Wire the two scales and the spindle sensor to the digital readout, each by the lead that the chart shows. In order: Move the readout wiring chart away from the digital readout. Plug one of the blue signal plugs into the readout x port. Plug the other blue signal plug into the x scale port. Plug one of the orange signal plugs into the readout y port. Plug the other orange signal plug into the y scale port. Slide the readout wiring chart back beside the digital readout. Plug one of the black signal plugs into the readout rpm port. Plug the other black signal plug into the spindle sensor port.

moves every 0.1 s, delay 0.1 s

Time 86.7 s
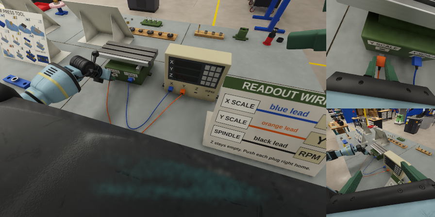C554 R557522307445544571574485566110e636554249 L429633402519580557595499470023e389585299 E517554

hold
hold
L500499501
L500499503500500501500
L500499505
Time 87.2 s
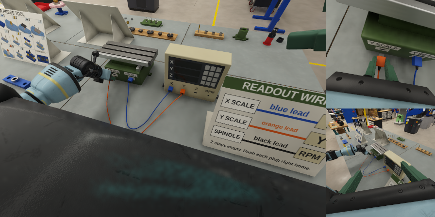C554 R557522307446544571574484566110e636554249 L429633402518580557595500470023e389585299 E517554

L501500505
L502500505501500500500
L502500506
L501500506
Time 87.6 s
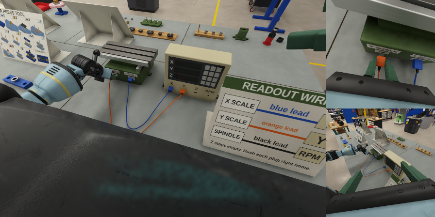C554 R557522307446544571574484566110e636554249 L430633404518580558595501470023e391585301 E517554

L501500505
L502500506
L503500507
L503500508
